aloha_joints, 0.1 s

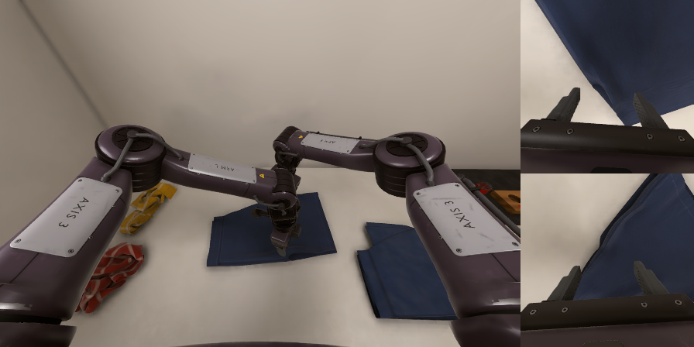R joints 90 9 -117 56 -62 10 -3, 618 -88 895, 10 1 -99, -58 -81 -7, 80. L joints 92 2 -115 90 -56 1 63, 412 -91 894, 1 -17 -99, 90 -43 8, 80. Torso joints 791. Base. Head 0 46. Camera 138 0 1503, 69 0 -72, 0 -100 0
[1.608, 0.027, -2.003, 1.572, -0.972, 0.023, 1.095, 0.73, 1.569, 0.154, -2.045, 0.979, -1.090, 0.181, -0.049, 0.72, 0.791, 0.000, 0.000, 0.000, 0.001, 0.799]

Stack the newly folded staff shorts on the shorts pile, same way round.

[1.629, -0.004, -2.035, 1.548, -0.970, 0.060, 0.953, 0.73, 1.567, 0.120, -2.073, 0.945, -1.089, 0.220, -0.138, 0.73, 0.791, 0.000, 0.000, 0.000, 0.001, 0.800]
